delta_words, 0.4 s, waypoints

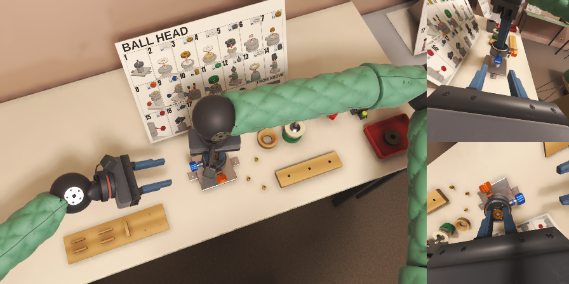R 3 839 304, 0 100 0, -99 0 -11, 22. L -120 843 260, 88 35 32, 35 0 -94, 45. Camera 950, 0 93 37, 100 0 0

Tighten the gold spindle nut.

R right 1 up 1 cw 52 close 8 L right 0 tipaway 0
